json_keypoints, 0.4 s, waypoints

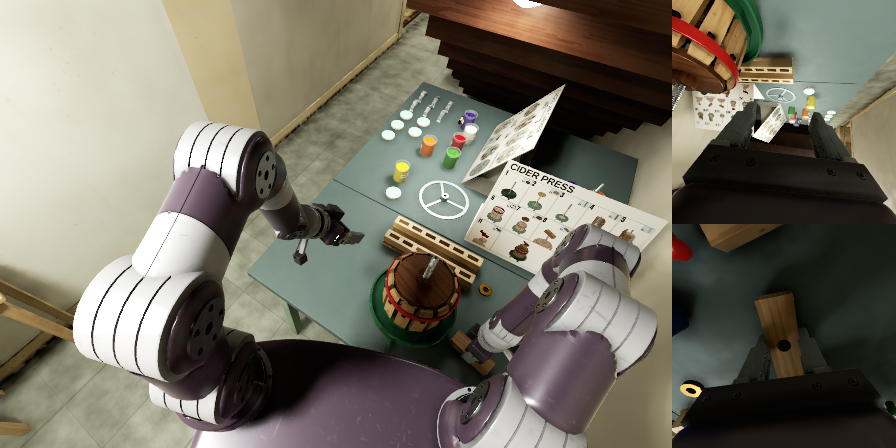R 297 -318 28, 0 0 -100, -79 61 0, 40. L 462 72 294, 51 -44 -74, 64 77 -2, 74. Base. Camera 13 13 967, 56 11 -82, 19 -98 0
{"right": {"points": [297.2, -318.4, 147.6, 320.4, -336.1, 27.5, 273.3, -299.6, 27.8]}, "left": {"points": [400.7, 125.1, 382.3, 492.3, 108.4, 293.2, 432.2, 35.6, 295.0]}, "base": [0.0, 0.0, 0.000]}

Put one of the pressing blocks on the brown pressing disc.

{"right": {"points": [296.9, -318.1, 182.6, 316.3, -332.9, 62.6, 277.4, -302.8, 62.7]}, "left": {"points": [404.2, 129.7, 382.9, 496.1, 116.2, 293.5, 438.0, 41.9, 294.7]}, "base": [0.1, -0.1, 0.001]}
